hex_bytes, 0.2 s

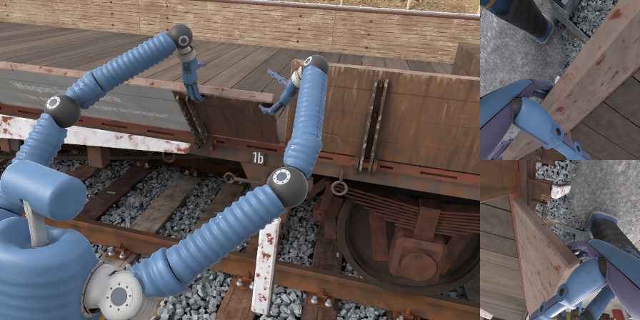R 123 400 1540, -72 9 69, -6 98 -20, 116, tips 15 -27 139, 21 119 141, 5 111 142, -10 104 139. L -136 398 1622, 41 46 78, 11 -88 47, 116, tips 15 27 139, 23 -115 142, 6 -115 141, -11 -113 137. Camera 2069, 2 41 91, 100 -5 0

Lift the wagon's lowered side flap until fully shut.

8D36C186A8778C272A06C8008008007FD7F37FA80D8057F97FF8327FA85D92580D74994E6401FA80080080080180B7F48018107FF7FE7F97F2
